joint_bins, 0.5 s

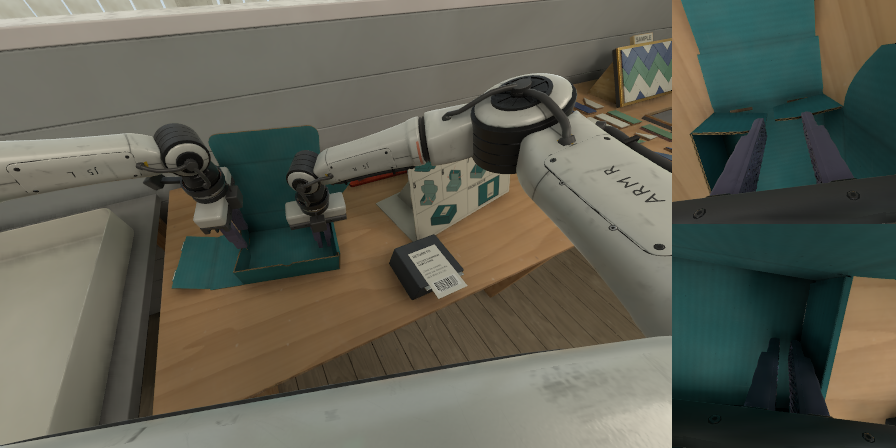R joints 92 5 -118 77 -87 67 -110, 489 -27 819, 7 -9 -99, 4 -99 9, 12. L joints 95 38 -108 98 -93 72 -28, 495 177 883, 10 0 -99, 99 3 10, 42. Torso joints 377. Base. Head -8 52. Camera 141 -11 1340, 61 -8 -79, -14 -99 0

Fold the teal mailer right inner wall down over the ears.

148 154 146 152 144 136 118 0 128 128 128 127 128 128 128 88 128 128 128 128 128 128
